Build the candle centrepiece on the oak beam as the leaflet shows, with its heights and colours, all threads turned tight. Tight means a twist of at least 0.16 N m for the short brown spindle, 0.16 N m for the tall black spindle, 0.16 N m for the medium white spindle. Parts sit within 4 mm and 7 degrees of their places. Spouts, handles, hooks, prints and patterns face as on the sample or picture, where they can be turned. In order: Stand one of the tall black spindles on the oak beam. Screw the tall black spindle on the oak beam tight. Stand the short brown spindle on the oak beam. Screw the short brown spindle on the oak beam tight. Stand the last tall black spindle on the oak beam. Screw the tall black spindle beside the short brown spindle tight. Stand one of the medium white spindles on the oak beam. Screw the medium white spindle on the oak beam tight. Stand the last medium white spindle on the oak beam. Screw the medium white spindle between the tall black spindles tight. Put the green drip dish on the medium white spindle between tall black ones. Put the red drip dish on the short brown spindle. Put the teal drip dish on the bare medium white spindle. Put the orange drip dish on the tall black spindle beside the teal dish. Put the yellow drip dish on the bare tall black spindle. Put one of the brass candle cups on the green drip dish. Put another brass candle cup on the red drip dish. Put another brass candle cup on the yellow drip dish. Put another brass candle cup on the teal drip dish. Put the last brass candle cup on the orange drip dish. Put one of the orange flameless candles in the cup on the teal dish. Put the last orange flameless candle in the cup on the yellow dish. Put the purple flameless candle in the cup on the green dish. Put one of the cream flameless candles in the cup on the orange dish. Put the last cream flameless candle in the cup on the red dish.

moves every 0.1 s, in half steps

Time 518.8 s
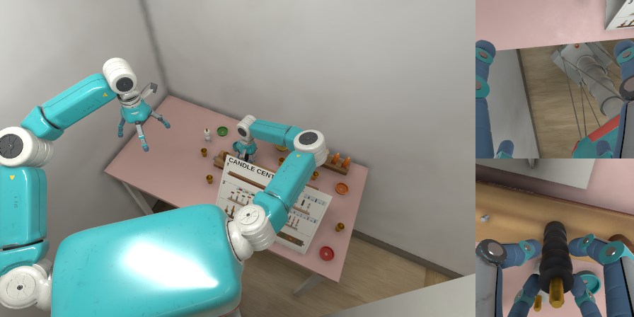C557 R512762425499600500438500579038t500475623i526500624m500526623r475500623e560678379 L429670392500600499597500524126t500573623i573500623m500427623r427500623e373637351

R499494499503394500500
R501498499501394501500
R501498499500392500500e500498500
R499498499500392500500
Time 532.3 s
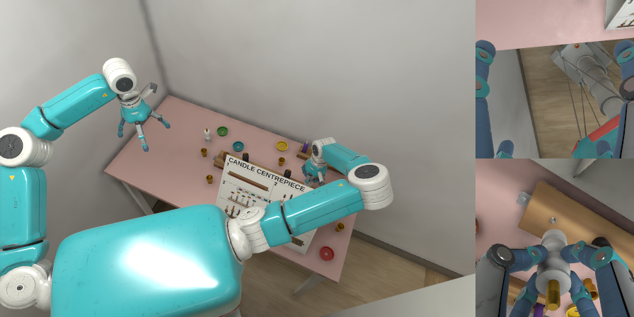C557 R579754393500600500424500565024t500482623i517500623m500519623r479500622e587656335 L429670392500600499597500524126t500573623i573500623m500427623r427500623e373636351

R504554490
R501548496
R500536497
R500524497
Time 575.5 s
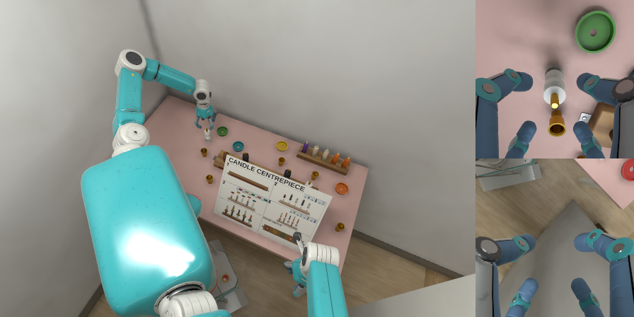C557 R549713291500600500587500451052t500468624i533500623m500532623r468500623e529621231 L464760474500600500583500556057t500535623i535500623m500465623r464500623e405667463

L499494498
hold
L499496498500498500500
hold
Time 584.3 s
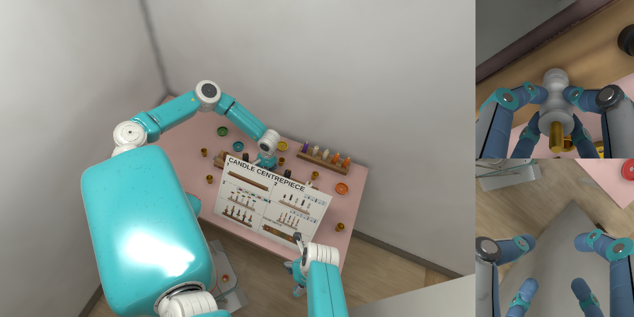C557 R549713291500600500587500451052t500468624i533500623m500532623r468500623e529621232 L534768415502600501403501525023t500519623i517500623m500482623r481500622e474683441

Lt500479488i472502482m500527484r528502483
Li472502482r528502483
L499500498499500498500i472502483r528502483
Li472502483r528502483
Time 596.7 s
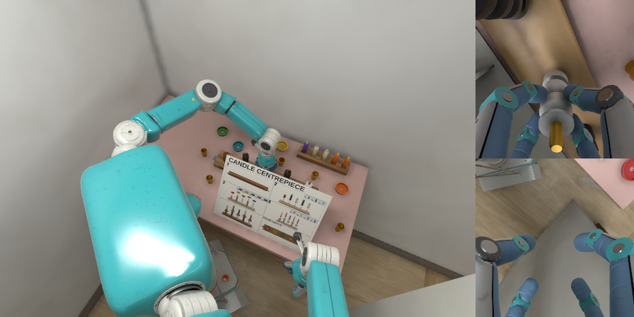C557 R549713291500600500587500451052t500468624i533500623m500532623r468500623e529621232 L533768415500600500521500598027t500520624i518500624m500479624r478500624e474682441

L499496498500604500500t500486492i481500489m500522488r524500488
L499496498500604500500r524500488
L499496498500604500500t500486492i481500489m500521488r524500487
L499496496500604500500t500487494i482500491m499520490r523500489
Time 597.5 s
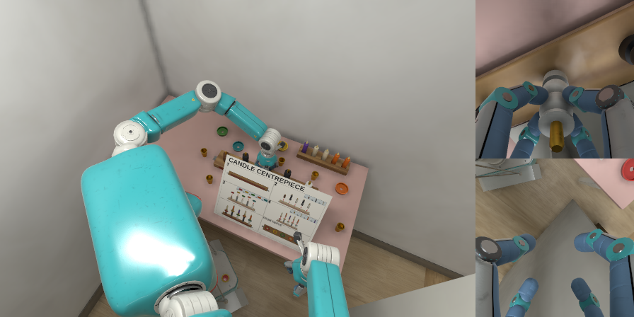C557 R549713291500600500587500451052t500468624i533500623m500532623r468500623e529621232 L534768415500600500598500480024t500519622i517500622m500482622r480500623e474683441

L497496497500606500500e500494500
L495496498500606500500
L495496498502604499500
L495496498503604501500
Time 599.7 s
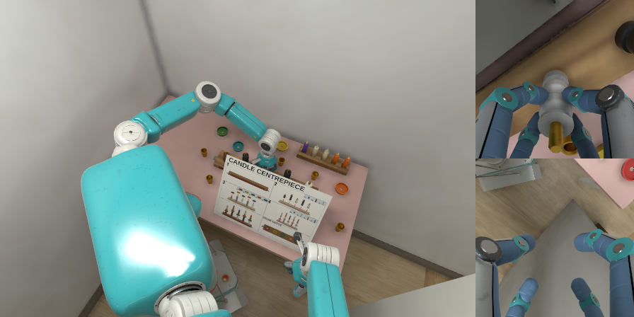C557 R549713291500600500587500451052t500468624i533500623m500532623r468500623e529621232 L533768415500600500404500526024t500519622i517500622m500481623r480500623e473684441

L497496503500486500500t500502500i502500500m500498500r498500500
L499496503500472500500t500503500i503500500m500497500r497500500
L498496501500442500500t500504500i503500500m500497500r496500500e502494499
L497498499500412500500t500502500r497500500
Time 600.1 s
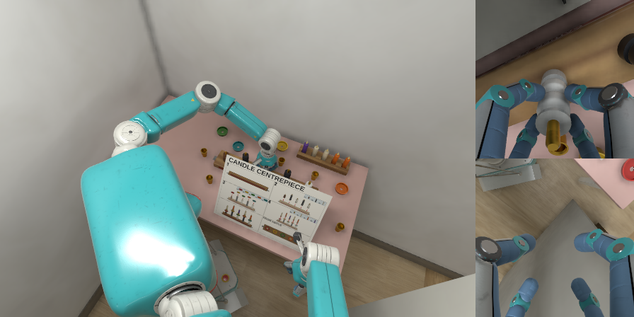C557 R549713291500600500587500451052t500468624i533500623m500532623r468500623e529621232 L533768415500600500400500503031t500522623i522500623m500477623r477500623e473684441

L499498498500398500500
L499498498500396500500t500501500i502500500m500499500r499500500
L498498501500396500500t500502500i503500500m500499500
L498496501500398500500m500498500
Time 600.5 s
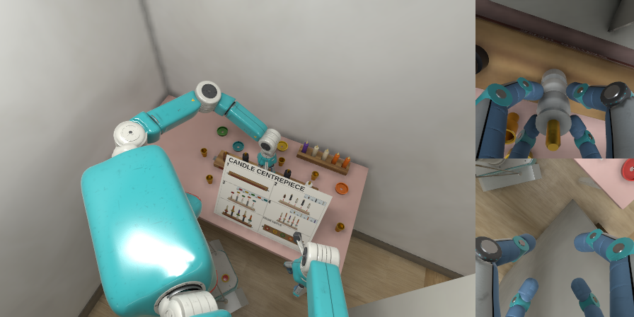C557 R549713291500600500587500451052t500468624i533500623m500532623r468500623e529621231 L533768415500600500420500440034t500523623i523500623m500476623r475500623e474684441

L499496498499396498500
L499496498499396498500e500494500
L497498499500398500500t500501501
L500498500500396500500
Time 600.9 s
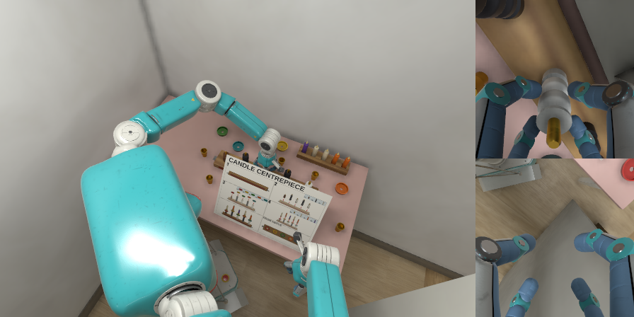C557 R549712291500600500587500451052t500468624i533500623m500532623r468500623e529621232 L533768415500600500494500400037t500525623i525500623m500474623r475500623e474683441

L497498499500396500500
L497496499499396498500
L498496501499396498500
L498498501498396501500
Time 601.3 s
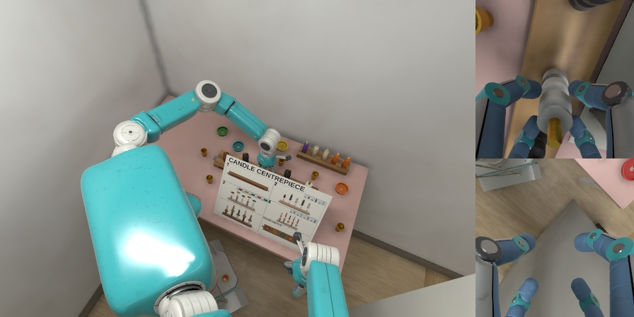C557 R549713291500600500587500451052t500468624i533500623m500532623r468500623e529621232 L533768415500600500566500424038t500526624i525500623m500474623r475500623e473683441

L499498498498396501500e505492496
L499498498500396500500
L499496498500398500500
L497496499500396500500
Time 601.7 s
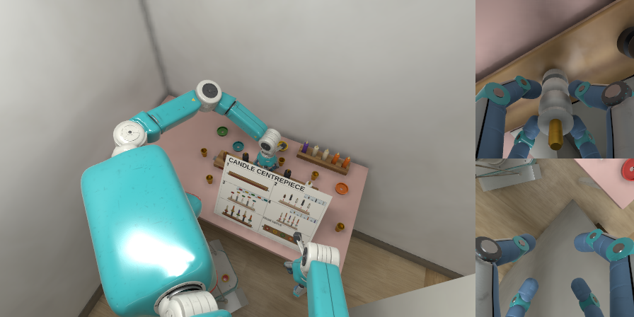C557 R549713291500600500587500451052t500468624i533500623m500532623r468500623e529621232 L533768415500600500600500492038t500526624i525500623m500474623r475500623e474682441

L498496501500396500500
L500498500500396500500
L500498500499396498500
L497498499499396498500
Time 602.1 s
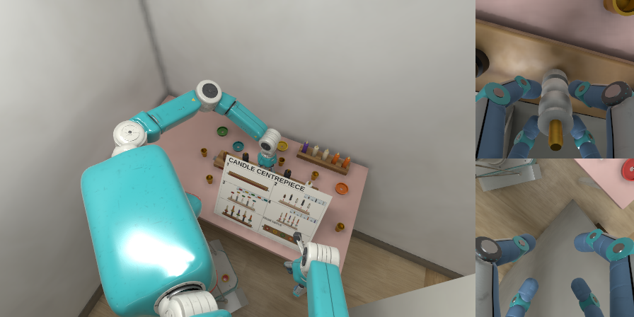C557 R549713291500600500587500451052t500468624i533500623m500532623r468500623e529621232 L533768415500600500577500564038t500526624i525500623m500474623r475500623e474682441

L497496499500396500500
L497496499500396500500
L499496498500396500500
L500498500498404501500
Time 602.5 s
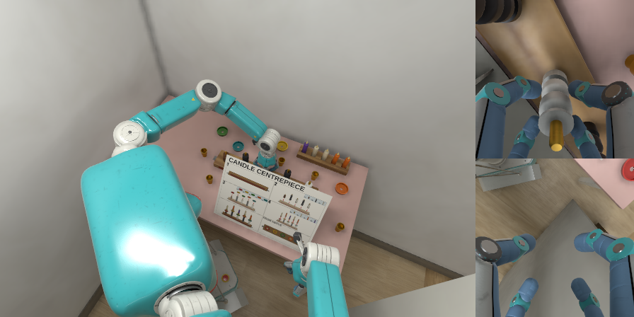C557 R549713291500600500587500451052t500468624i533500623m500532623r468500623e529621232 L533768415500600501509499600038t500526624i525500623m500474623r475500623e474682441

L500498500498440501500
L497498499500478500500
hold
hold
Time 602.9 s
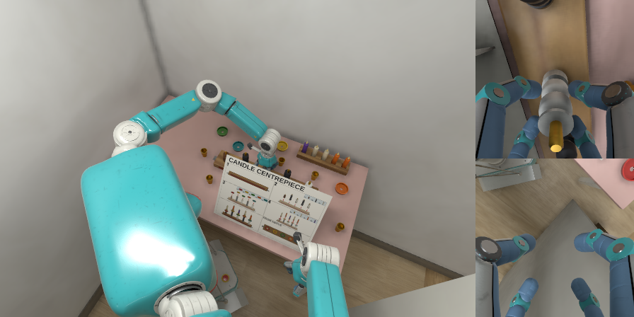C557 R549713291500600500587500451052t500468624i533500623m500532623r468500623e529621232 L533768415500600500483500598038t500526624i525500623m500474623r475500623e474682441

L498496501500502500500t500495500i496500500m500505500r505500500
L498496501500504500500t500494500r506500500
L499498498500512500500t500494500i495500500m500506500
L499498498500528500500t500494500i495500500m500506500r506500500
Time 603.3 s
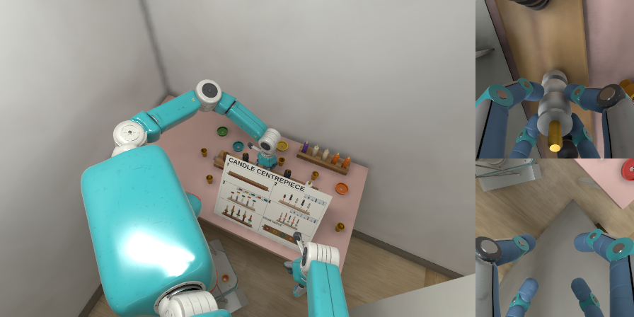C557 R549713291500600500587500451052t500468624i533500623m500532623r468500623e529621232 L533768415500600500487500599029t500521624i522500623m500478623r479500624e474682441

L497498499500558500500t500494499i495500500m500506499r501500499
L497498499500588500500t500499499i495500500m500501499
L497498499500602500500t500494497i494500497m500509496r510500496
L499498498502604499500t500486493i484500491m500519490r521500490
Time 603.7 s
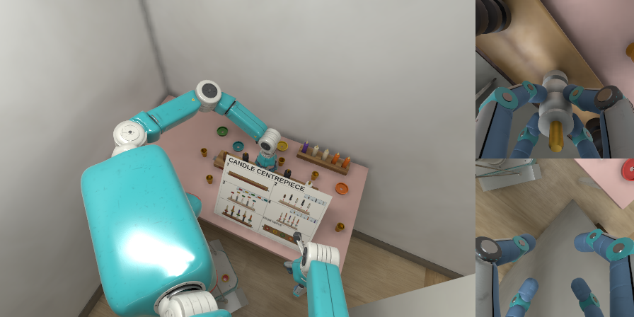C557 R549713291500600500587500451052t500468624i533500623m500532623r468500623e529621232 L533768415500600500543500590026t500520624i519500623m500480623r478500624e474683441

L499498498502604499500t500483492i481500489m500522489r525500488
L499496498500604500500e500498500
L497496499500604500500t500483491i481500489m500522488r525500487
L497496497500604500500t500482490i478500487m500525486r527500485
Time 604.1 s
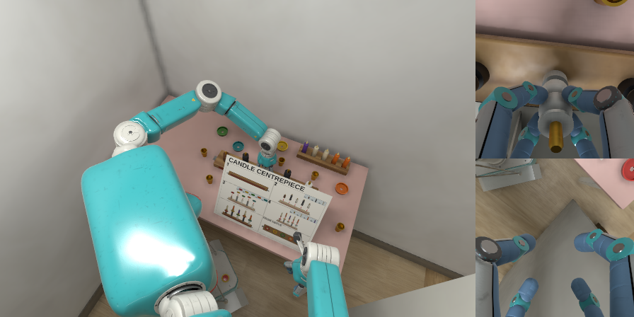C557 R549713291500600500587500451052t500468624i533500623m500532623r468500623e529621231 L534768415500600500594500534024t500518623i518500622m500481623r480500623e474683441

L497496497500604500500t500484491i481500489m499522488r525500487
L497496497500604500500t500482490i478500487m499525486r527500485
L497496497502604499500t500480489i476500485m499527484r529500483
L497496497502604499500t500479488i475500484m499528483r530500481
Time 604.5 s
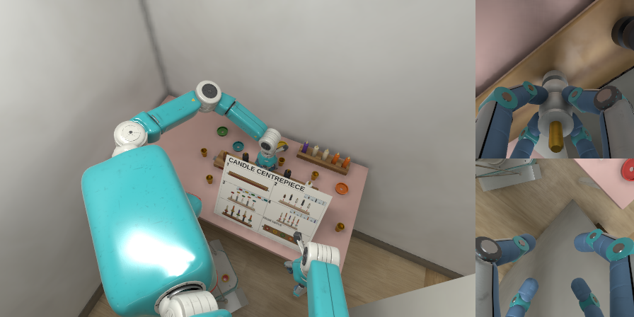C557 R549713291500600500587500451052t500468624i533500623m500532623r468500623e529621231 L534769415500600500591500459024t500518623i518500622m500481623r480500623e474683441

L495496498503604501500m499528483
L495496498501606502500m499528483
L496496500500606500500e500496500
L494496500500604500500
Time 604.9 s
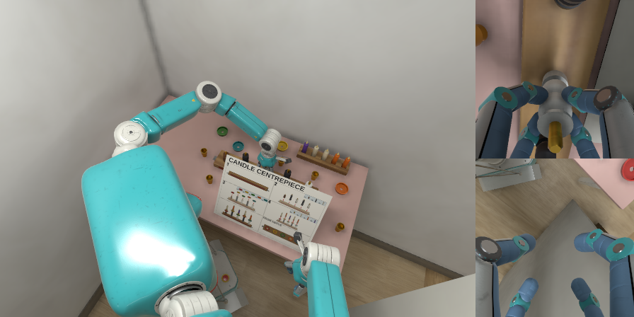C557 R550713291500600500587500451052t500468624i533500623m500532623r468500623e529621231 L534769415500600500536500407023t500518623i518500622m500481623r480500623e474683441

L494496500502604499500
L494496500502604499500m499528483r530500482
L494496502502604499500m499528483
L494496502503602501500m499528483
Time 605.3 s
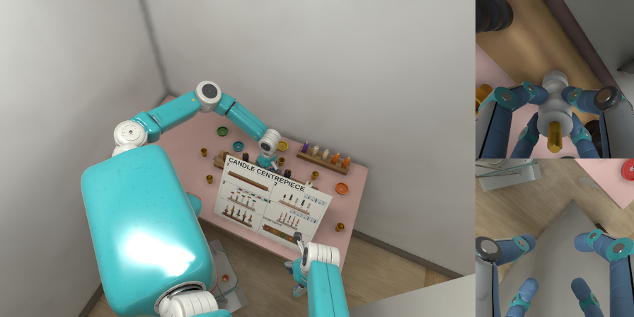C557 R549713291500600500587500451052t500468624i533500623m500532623r468500623e529621232 L534769415500600500469500405023t500518623i518500622m500481623r480500623e474684441

L496496501503602501500m499528483
L496496501500604500500m498528483
L496496501500604500500m498529482
L497496503502604499500t500481490i477500486m498526485r527500484
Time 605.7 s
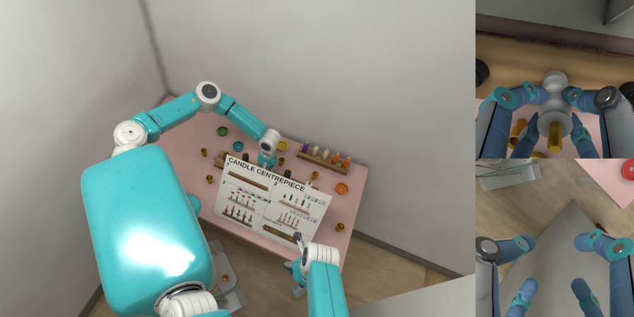C557 R549713291500600500587500451052t500468624i533500623m500532623r468500623e529621232 L534769415500600500408500462023t500518623i517500622m500481623r480500623e474684441

L497496503502604499500t500480488i475500484m498528482r530500482
L497496503500598500500m498528483
L498496501500564500500m498529482
L497498499500486500500i473500484m498528483r528500483
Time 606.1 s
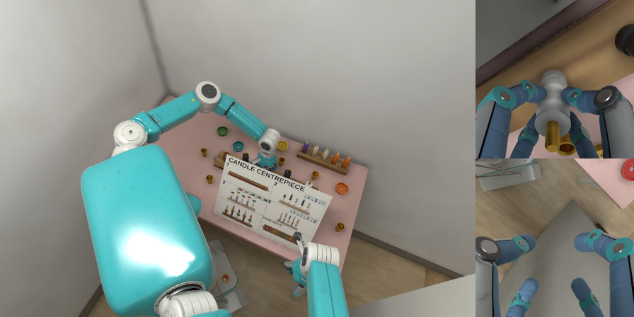C557 R549713291500600500587500451052t500468624i533500623m500532623r468500623e529621232 L533769415500600500403500524023t500517622i520500623m500480623r483500623e473684442

Lt500481489i472500483m498529482r526500484
Lm498529482
Li471500482m498529482
Lm499529482
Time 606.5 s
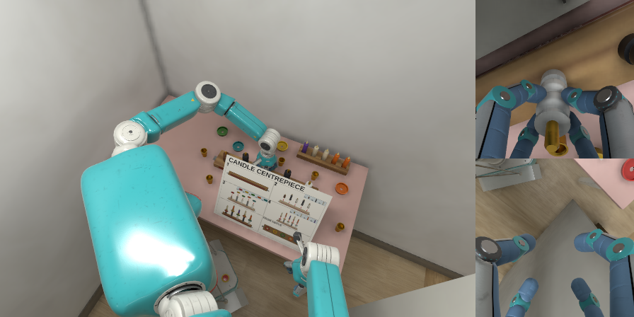C557 R549713291500600500587500451052t500468624i533500623m500532623r468500623e529621232 L533769415500600500401500511023t500517622i519500623m500480623r483500623e473684442

L499498498500502500500m499529482
L499498498500516500500
L499498498500528500500
L499498498500522500500
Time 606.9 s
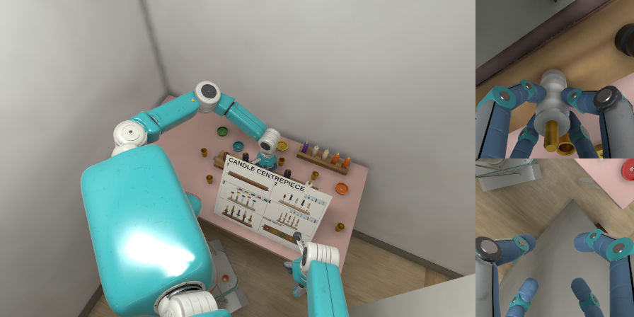C557 R549713291500600500587500451052t500468624i533500623m500532623r468500623e529621232 L533769415500600500402500522023t500517622i520500623m500480623r483500623e473684442

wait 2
Lt500485493i478499488m499523488r520499489
Lt500495498i492500497m500508497r507500497
L499496496t500501500i501500500m500499500r499500500
Lt500502500i502500500m500498500r498500500
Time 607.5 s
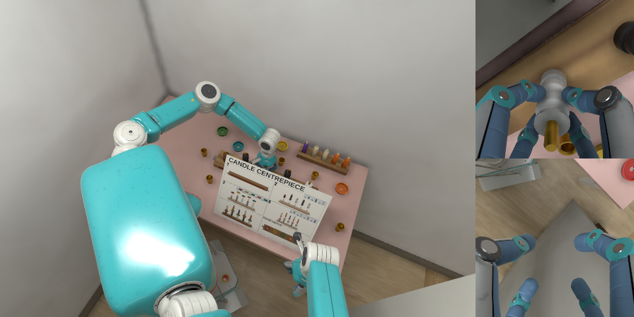C557 R549713291500600500587500451052t500468624i533500623m500532623r468500623e529621232 L533769415500600500403500525026t500518623i521500623m500479623r482500623e473684442

Lt500503500i503500500m500498500r497500500
Lt500504500i504500500m500497500r497500500
Lt500513499i512500500m500489499r487500499
Lt500520500i519500500m500482499r477500499
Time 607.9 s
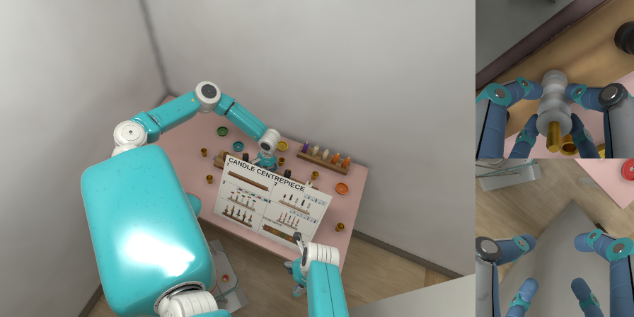C557 R549713291500600500587500451052t500468624i533500623m500532623r468500623e529621232 L533769415500600500403500525032t500522623i524500623m500476624r478500623e473684442

Lt500525500i525500500m500475500r473500500
Lt500519500m500480500
hold
Lt500505500
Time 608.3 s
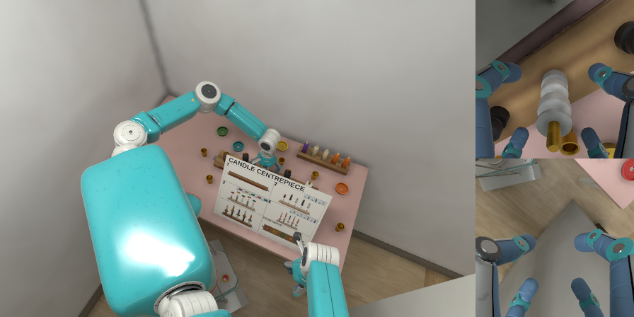C557 R549713291500600500587500451052t500468624i533500623m500532623r468500623e529621232 L533769415500600500403500526084t500549623i548500623m500452623r451500623e473684442

hold
hold
L500492500
L500470500
L498442501
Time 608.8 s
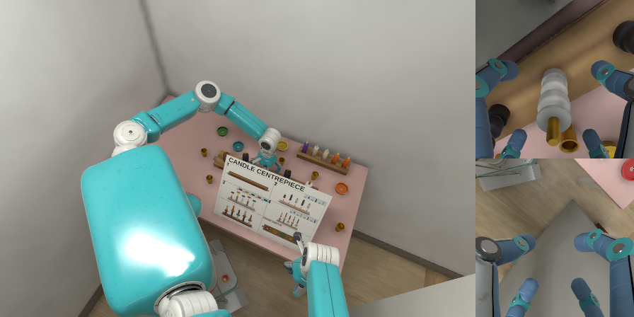C557 R549713291500600500587500451052t500468624i533500623m500532623r468500623e529621232 L533768415500600500403500526088t500551623i550500623m500450623r450500623e473683442

L497418508500492500500
L498408522502484499500
L498430555500476500500
L500462586500470500500
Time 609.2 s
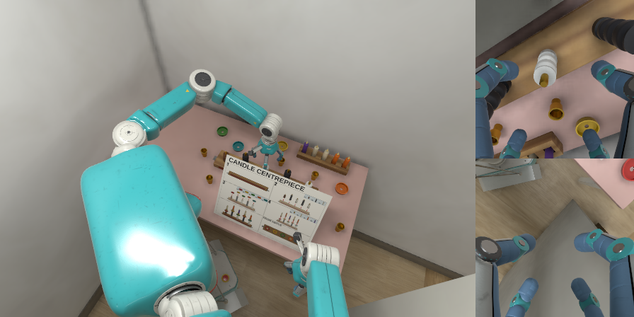C557 R549713290500600500587500451052t500468624i533500623m500532623r468500623e529621232 L533750421500600500401500515088t500551623i550500623m500450623r450500623e469674446

L501492605500468500500
L499510606500468500500
L494520604500468500500
L487524602500468500500
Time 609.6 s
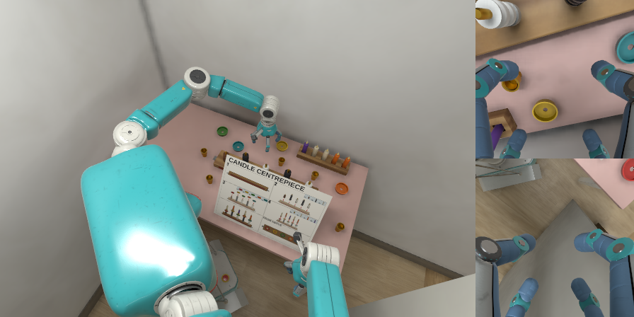C557 R549713291500600500587500451052t500468624i533500623m500532623r468500623e529621232 L533751444500600500400500491088t500551623i550500623m500450623r450500623e464676450

L470528598500468500500
L454528589500468500500
L439528580502468499500e451504528
L429530571502468499500e447502530
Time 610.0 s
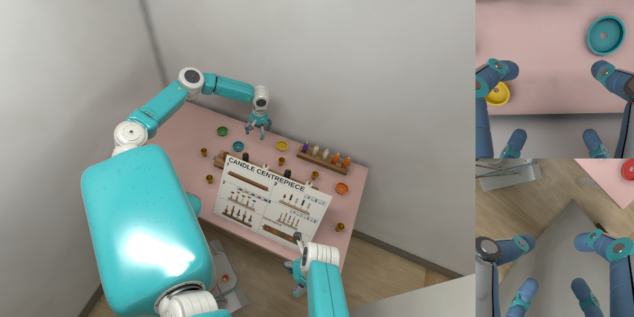C557 R549713291500600500587500451052t500468624i533500623m500532623r468500623e529620232 L524758463500600500406500467088t500551623i550500623m500450623r450500623e457679455

L420530564500468500500e441500530
L413530558500468500500e432502529
L409526553500468500500
L406526546500468500500
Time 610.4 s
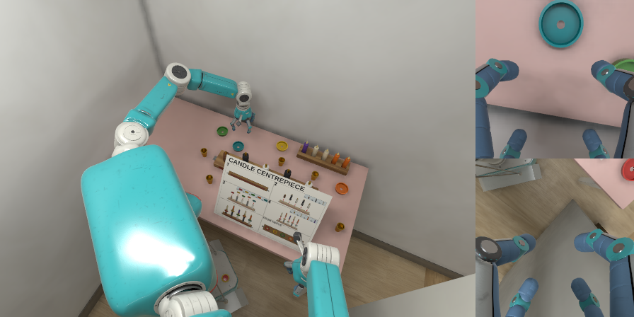C557 R549713291500600500587500451052t500468624i533500623m500532623r468500623e529621232 L508764475500600500415500448088t500551623i550500623m500450623r450500623e442679461

L407526541499468498500
L407526537500468500500
L417520531500472500500
L435514521500480500500
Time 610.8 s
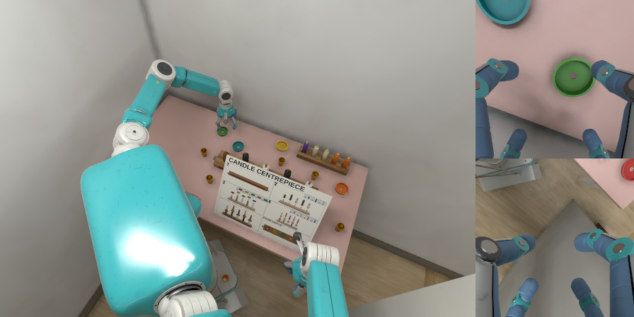C557 R549713291500600500587500451052t500468624i533500623m500532623r468500623e529621232 L486770485500600500432500427088t500551623i550500623m500450623r450500623e428679464

L463508510500488500500
hold
hold
hold
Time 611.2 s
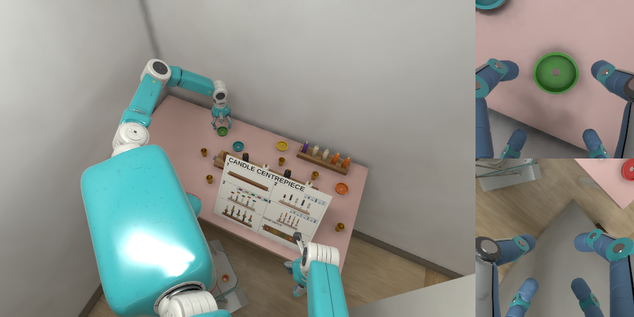C557 R549713291500600500587500451052t500468624i533500623m500532623r468500623e529621232 L482772486500600500436501423088t500551623i550500623m500450623r450500623e425678465

L498508494t500495500i495500500m500504500r504500500
L496520489498502501500t500494500m500505500r505500500
L496534489i495500500m500505500r505500500
L500542494t500496500i495500500m500505500r505500500
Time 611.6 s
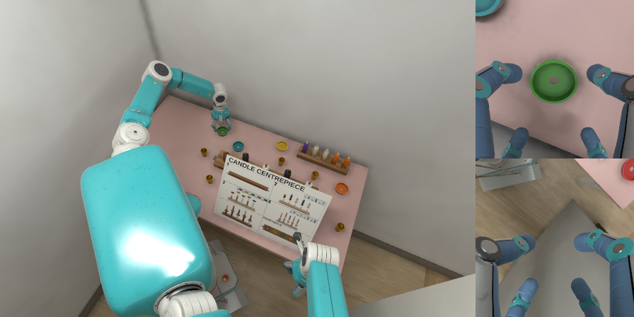C557 R549713291500600500587500451052t500468624i533500623m500532623r468500623e529621232 L481776484500600499435500424079t500546623i546500623m500454623r454500623e426681465

L499548498t500496500i495500500m500505500r505500500
L499548498t500495500i495500500m500505500r505500500
L497536499t500495500i495500500m500505500r505500500
L500522500t500495500i495500500m500505500r505500500
